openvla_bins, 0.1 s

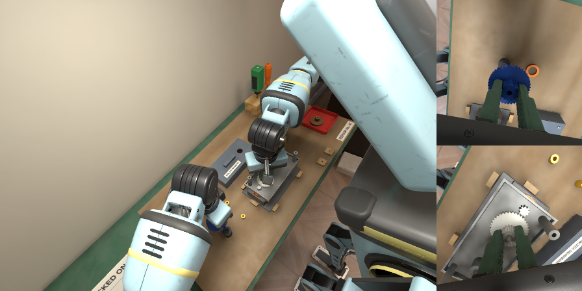R 155 100 646, 18 61 77, -98 21 5, 17. L -8 198 538, 17 60 78, -73 -45 51, 21. Base. Camera 706, -17 -61 -78

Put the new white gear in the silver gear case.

128 129 129 128 128 128 0 128 128 128 128 128 128 0 128 128 128
